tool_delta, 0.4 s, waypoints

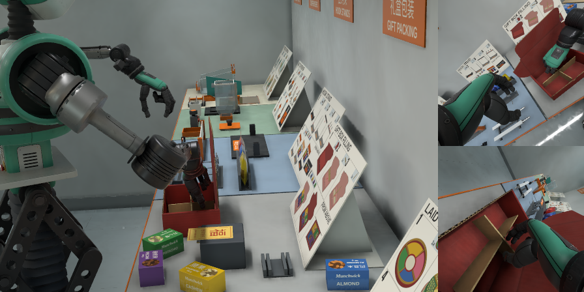R -95 642 1718, 30 95 6, -22 1 97, 25, tips 15 27 124, 24 67 125, 6 67 125, -10 40 66, -22 39 59. L -223 405 1915, 0 100 -1, -100 0 8, 45, tips 15 -17 125, 24 -77 126, 7 -77 126, -10 -41 66, -21 -39 59. Base. Camera 697, -2 26 96, 100 6 0

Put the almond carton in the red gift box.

R492499476500500500501t500500500i500501500m500500500r500500500l501500500 L500500500500500500499t500500500r500500500l500500500 B500500500
